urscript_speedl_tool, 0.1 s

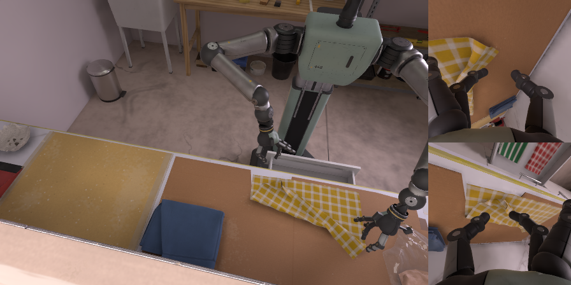R 262 1002 682, 23 91 -33, 95 -14 28, 34, tips 0 -27 145, 23 103 129, 0 25 146, -23 102 130. L 588 1033 316, -40 84 -37, -20 -47 -86, 42, tips 0 30 145, 23 -102 129, 0 -29 147, -23 -102 129. Base. Camera 1979, 0 79 61, 100 -1 0

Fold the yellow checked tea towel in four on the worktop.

speedl(in_tool([-0.001, -0.006, 0.005, 0.01, 0.06, 0.00]), a=5) # right
rq_move(183) # right
set_thumb([0.000, -0.009, -0.001]) # right
set_index([0.000, 0.000, 0.000]) # right
set_middle([0.000, 0.012, 0.001]) # right
set_ring([0.000, 0.000, 0.000]) # right
speedl(in_tool([-0.005, -0.005, -0.018, 0.02, 0.04, -0.09]), a=5) # left
rq_move(170) # left
set_thumb([0.000, 0.000, 0.000]) # left
set_index([0.000, 0.000, 0.000]) # left
set_middle([0.000, 0.000, 0.000]) # left
set_ring([0.000, 0.000, 0.000]) # left
set_base([0.000, 0.000, 0.00])
